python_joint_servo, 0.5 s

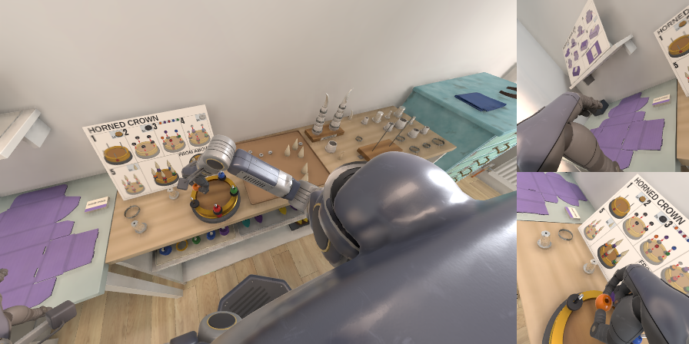R joints 35 39 -62 108 32 -86 23, 479 -73 128, -4 10 -99, 93 36 0, 10, tips 18 29 106, 18 64 108, 7 45 63, -10 42 56, -22 42 51. L joints -81 29 126 141 22 -66 -43, 400 329 202, 54 17 -83, -79 -24 -56, 96, tips 15 12 123, 21 -106 124, 4 -106 125, -13 -107 122, -28 -104 102. Torso joints 559. Base. Head -37 52. Camera 93 -46 634, 50 -37 -78, -60 -80 0
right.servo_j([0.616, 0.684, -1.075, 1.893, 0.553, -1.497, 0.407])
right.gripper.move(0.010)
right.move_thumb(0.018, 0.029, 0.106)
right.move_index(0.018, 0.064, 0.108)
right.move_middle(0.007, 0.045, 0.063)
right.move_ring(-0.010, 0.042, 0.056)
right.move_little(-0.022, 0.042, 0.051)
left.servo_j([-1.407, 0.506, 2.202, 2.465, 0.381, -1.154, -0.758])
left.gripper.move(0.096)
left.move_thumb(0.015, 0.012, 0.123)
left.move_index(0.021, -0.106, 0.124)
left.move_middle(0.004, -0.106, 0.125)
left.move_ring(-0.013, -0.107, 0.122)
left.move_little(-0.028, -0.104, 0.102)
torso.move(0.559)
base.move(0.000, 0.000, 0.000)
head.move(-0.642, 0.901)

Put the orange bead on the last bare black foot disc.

right.servo_j([0.528, 0.676, -1.092, 1.856, 0.517, -1.454, 0.439])
right.gripper.move(0.000)
right.move_thumb(0.018, 0.033, 0.104)
right.move_index(0.020, 0.055, 0.104)
right.move_middle(0.007, 0.044, 0.063)
right.move_ring(-0.011, 0.043, 0.056)
right.move_little(-0.021, 0.041, 0.051)
left.servo_j([-1.406, 0.506, 2.203, 2.465, 0.383, -1.155, -0.758])
